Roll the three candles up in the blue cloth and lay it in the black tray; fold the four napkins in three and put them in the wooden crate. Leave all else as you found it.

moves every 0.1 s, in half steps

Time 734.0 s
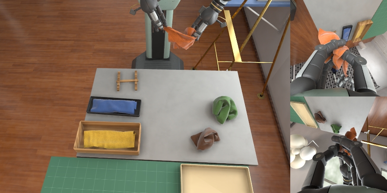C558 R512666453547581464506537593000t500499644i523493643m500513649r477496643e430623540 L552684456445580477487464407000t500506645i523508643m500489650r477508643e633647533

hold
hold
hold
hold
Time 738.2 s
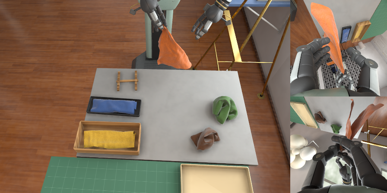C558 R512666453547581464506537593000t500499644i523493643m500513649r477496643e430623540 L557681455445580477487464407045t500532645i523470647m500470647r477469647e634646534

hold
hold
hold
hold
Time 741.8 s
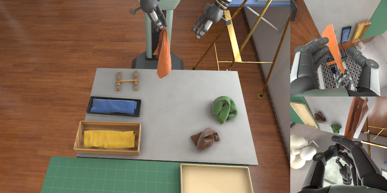C558 R512666453547581464506537593000t500499644i523493643m500513649r477496643e430623540 L557681455445580477487464407049t500534645i523467647m500467647r477467647e634646534

hold
hold
hold
hold
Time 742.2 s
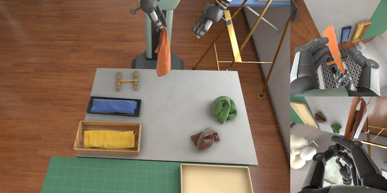C558 R512666453547581464506537593000t500499644i523493643m500513649r477496643e430623540 L557681455445580477487464407049t500534645i523467647m500467647r477467647e634646534

hold
hold
hold
hold
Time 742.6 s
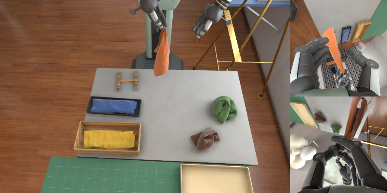C558 R512666453547581464506537593000t500499644i523493643m500513649r477496643e430623540 L557681455445580477487464407049t500534645i523467647m500467647r477467647e634646534

hold
hold
hold
hold
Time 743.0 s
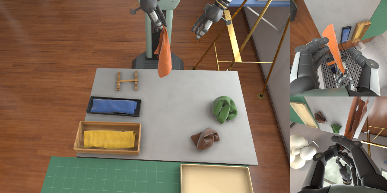C558 R512666453547581464506537593000t500499644i523493643m500513649r477496643e430623540 L557681455445580477487464407049t500534645i523467647m500467647r477467647e634646534

hold
hold
hold
hold
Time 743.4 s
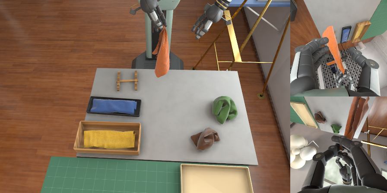C558 R512666453547581464506537593000t500499644i523493643m500513649r477496643e430623540 L557681455445580477487464407049t500534645i523467647m500467647r477467647e634646534

hold
hold
hold
hold
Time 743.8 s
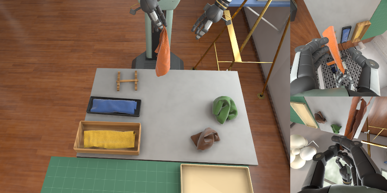C558 R512666453547581464506537593000t500499644i523493643m500513649r477496643e430623540 L557681455445580477487464407049t500534645i523467647m500467647r477467647e634646534

hold
hold
hold
hold
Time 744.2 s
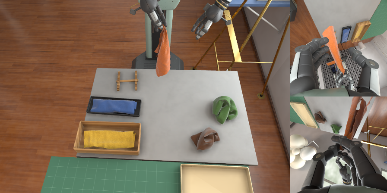C558 R512666453547581464506537593000t500499644i523493643m500513649r477496643e430623540 L557681455445580477487464407049t500534645i523467647m500467647r477467647e634646534

hold
hold
hold
hold
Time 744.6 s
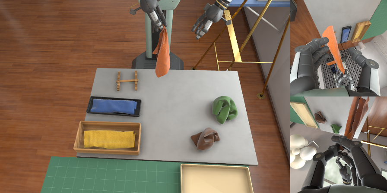C558 R512666453547581464506537593000t500499644i523493643m500513649r477496643e430623540 L557681455445580477487464407049t500534645i523467647m500467647r477467647e634646534

hold
hold
hold
hold
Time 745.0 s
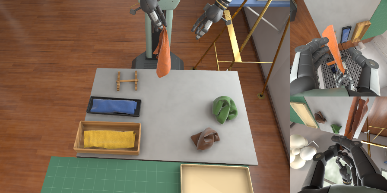C558 R512666453547581464506537593000t500499644i523493643m500513649r477496643e430623540 L557681455445580477487464407049t500534645i523467647m500467647r477467647e634646534

hold
hold
hold
hold
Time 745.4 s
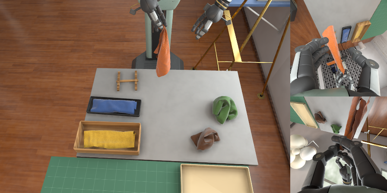C558 R512666453547581464506537593000t500499644i523493643m500513649r477496643e430623540 L557681455445580477487464407049t500534645i523467647m500467647r477467647e634646534

hold
hold
hold
hold
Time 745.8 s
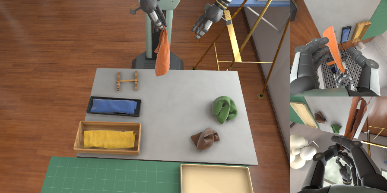C558 R512666453547581464506537593000t500499644i523493643m500513649r477496643e430623540 L557681455445580477487464407049t500534645i523467647m500467647r477467647e634646534

hold
hold
hold
hold
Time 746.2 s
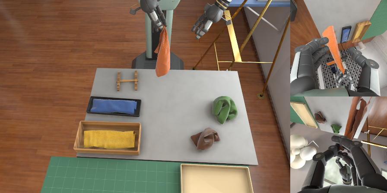C558 R512666453547581464506537593000t500499644i523493643m500513649r477496643e430623540 L557681455445580477487464407049t500534645i523467647m500467647r477467647e634646534

hold
hold
hold
hold
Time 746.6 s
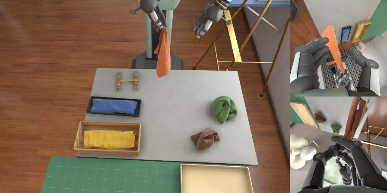C558 R512666453547581464506537593000t500499644i523493643m500513649r477496643e430623540 L557681455445580477487464407049t500534645i523467647m500467647r477467647e634646534

hold
hold
hold
hold
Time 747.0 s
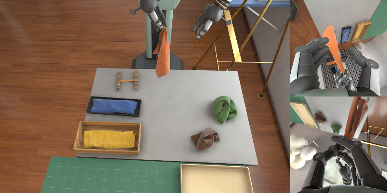C558 R512666453547581464506537593000t500499644i523493643m500513649r477496643e430623540 L557681455445580477487464407049t500534645i523467647m500467647r477467647e634646534

hold
hold
hold
hold
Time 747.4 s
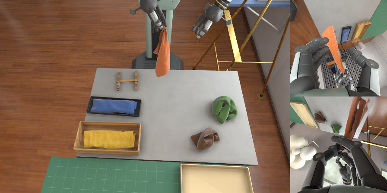C558 R512666453547581464506537593000t500499644i523493643m500513649r477496643e430623540 L557681455445580477487464407049t500534645i523467647m500467647r477467647e634646534

hold
hold
hold
hold
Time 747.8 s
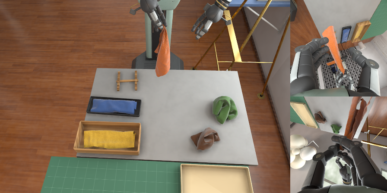C558 R512666453547581464506537593000t500499644i523493643m500513649r477496643e430623540 L557681455445580477487464407049t500534645i523467647m500467647r477467647e634646534

hold
hold
R498498502496494502500 L496502502
R496498502494490504500 L496506502502502504500
R496498504490486507500 L496510500504502506500
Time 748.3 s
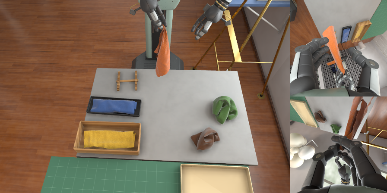C558 R512666453547581464502539592000t500499644i523493643m500513649r477496643e430623540 L557682456444580478487465407049t500534645i523467647m500467647r477467647e634647534

R496498504488480507500 L494512500505500508500
R496496506487476509500 L492514501505500510500
R494496506485474511500 L492516501505502512500
R496498504485474513500 L494518500505502512500
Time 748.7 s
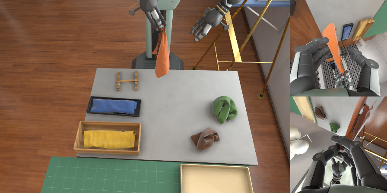C558 R511666453547580464484548586000t500499644i523493643m500513649r477496643e430622542 L555685455439577481488468406049t500534645i523467647m500467647r477467647e636651533

R496498504485474511500 L494518500505502512500
R494496504485474511500 L492518501505502512500
R492496505485474511500 L492518501505500512500
R494496504485472511500 L492518501505500512500
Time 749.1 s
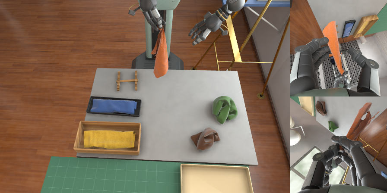C558 R511666454547581464463555575000t500499644i523493643m500513649r477496643e430620543 L554689455432572485490470405049t500534645i523467647m500467647r477467647e639656532

R494498504485474511500e507492510 L492518501505502512500
R496498504483474511500 L494518500505502512500
R496496506483474511500 L494516500505502514500
R494496506485474511500 L492516501507502512500e504516496
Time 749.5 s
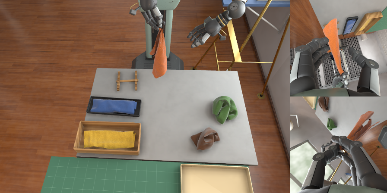C558 R510665454547580464445559559000t500499644i523493643m500513649r477496643e430618546 L553693454425566488492473404049t500534645i523467647m500467647r477467647e641661532

R492498505485474511500 L492518499507500512500e504516496
R494498504485474511500e498504494 L492518499505500512500
R492498505485474511500 L492518501505502512500
R494498504485472511500 L492518501505502512500
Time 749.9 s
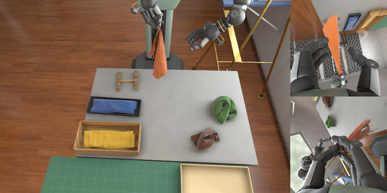C558 R509665455548580464430559540000t500499644i523493643m500513649r477496643e429618547 L551697454420559492493477403049t500534645i523467647m500467647r477467647e642665532

R494496506485474513500e500502498 L492518501505502512500
R494496506485474513500 L492518503505502512500
R494498506485474511500 L492518501505500512500
R494498506485474511500 L492518501505500512500
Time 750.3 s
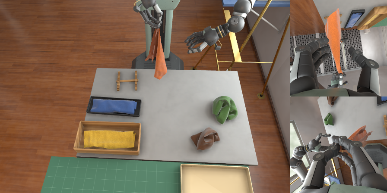C558 R509665455547581464419555518000t500499644i523493643m500514649r477496643e429618547 L550701453415552495494481402049t500534645i523467647m500467647r477467647e643671531

R494498506485474511500e496504496 L492518501507502512500
R494498506485474511500 L492518501507502512500
R492498505485474511500e496506494 L492518501505502512500
R492496505485474511500 L492518501505500512500
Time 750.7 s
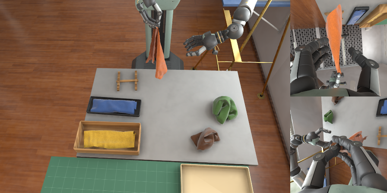C558 R508665456547581464413549495000t500500644i523493643m500514649r477496643e428618548 L549706453411545498494485401049t500534645i523467647m500467647r477467647e643676530

R492498505485474511500 L492516501505500512500
R494498506485472511500e496504496 L492518501505502512500
R494498506485474511500 L492518501505502512500
R492498505485474511500e496506494 L490518499505500512500
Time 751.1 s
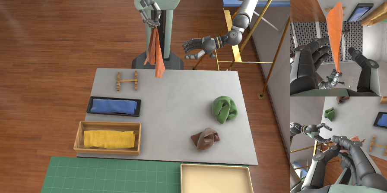C558 R507665457548580465412541474000t500500644i523493643m500514649r477496643e427618548 L547709453407538500495488401049t500534645i523467647m500467647r477467647e643681529

R492498505485474511500e495506492 L490518501505500512500
R492498505485474511500e498504496 L492518501505502512500
R492498506485474511500 L492516501505502512500
R492498506485474511500e498502498 L492518501507502512500
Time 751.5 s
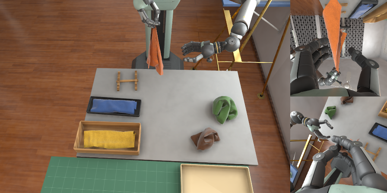C558 R506665457548580464417527451000t500500644i523493643m500514649r477496643e426619549 L546714452404529503494492400049t500534645i523467647m500467647r477467647e643686528

R492498505485474513500e496504494 L492518501507500512500
R492500505485474513500 L490518501505500512500
R494498504485472511500 L492518501505502512500
R494498506485472511500 L492518501505502512500
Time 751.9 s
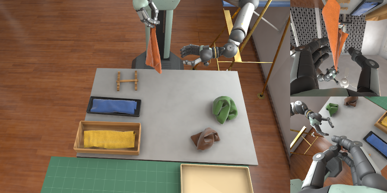C558 R505665458547581465427513433000t500500644i523493643m500514649r477496643e425619549 L544718452402520505494496400049t500534645i523467647m500467647r477467647e642692527

R492498506485474511500 L492518501505500512500
R492498506485476509500 L492518503505500510500
R492498505487480509500 L494514502505502510500
R494498502490484507500 L494510500505502508500
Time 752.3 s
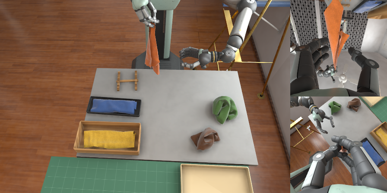C558 R503665458547580464440500420000t500500644i523493643m500514649r477496643e425618551 L543721452401512506493499400049t500534645i523467647m500467647r477467647e641697527

R498498504494488504500 L494508500502500506500
R496498504496494502500
hold
hold
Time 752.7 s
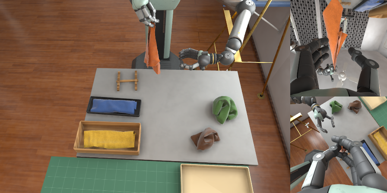C558 R503664458548580464445496417000t500500643i523493643m500514649r477496643e425617552 L542722451401509507493500400049t500534645i523467647m500467647r477467647e640699526

R498500502
hold
hold
hold
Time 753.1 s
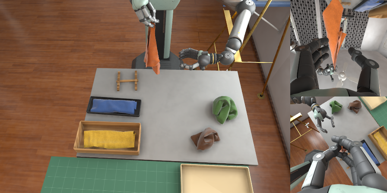C558 R503665458548580464445496417000t500500643i523493643m500514649r477496643e425617551 L542723451401509507493500400049t500534645i523467647m500467647r477467647e640699526

hold
hold
hold
hold
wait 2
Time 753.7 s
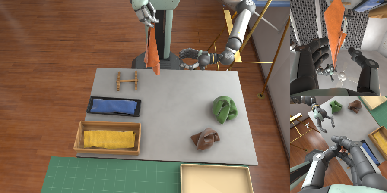C558 R503665458547580464445496417000t500500643i523493643m500514649r477496643e425617551 L543723451401509507493500400049t500534645i523467647m500467647r477467647e640699526

hold
hold
hold
hold
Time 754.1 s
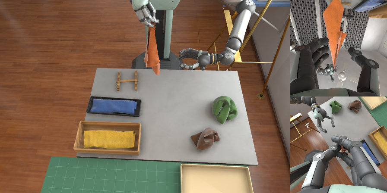C558 R503665458547580464445496417000t500500643i523493643m500514649r477496643e425617551 L543723451401509507493500400049t500534645i523467647m500467647r477467647e640699526

hold
hold
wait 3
R498498504498494502500 L496498502
R496498506496488502500 L492498501500502500500t500499500i500501500m500501500r500501500
